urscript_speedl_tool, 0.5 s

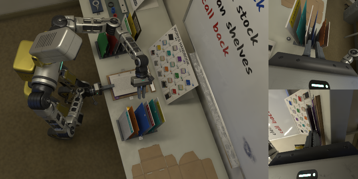R -24 1884 714, 96 5 28, -5 100 -1, 3. L 144 1650 568, 5 69 -72, -93 -23 -28, 15. Base. Camera 1916, 6 94 35, 100 -6 0

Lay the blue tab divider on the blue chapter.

speedl(in_tool([0.000, 0.000, 0.000, 0.00, 0.00, 0.00]), a=5) # right
rq_move(255) # right
speedl(in_tool([0.014, 0.001, 0.019, 0.00, 0.02, 0.03]), a=5) # left
rq_move(221) # left
set_base([0.000, 0.000, 0.000])
